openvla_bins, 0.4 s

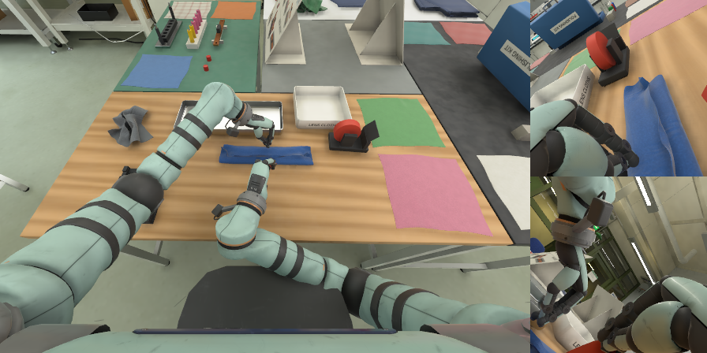R 9 -25 517, 34 -27 90, 18 -92 -34, 0, tips 12 39 105, 19 41 105, 2 39 106. L 5 -103 629, 14 66 74, -93 35 -13, 0, tips 11 -44 101, 19 -40 104, 2 -38 104. Base. Head 0 52. Camera 1348, 0 -51 -86

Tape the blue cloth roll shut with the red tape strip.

131 119 129 140 103 150 0 128 128 128 128 128 128 128 128 128 118 130 126 128 171 119 0 125 143 135 130 118 134 128 123 131 128 128 128 128 128
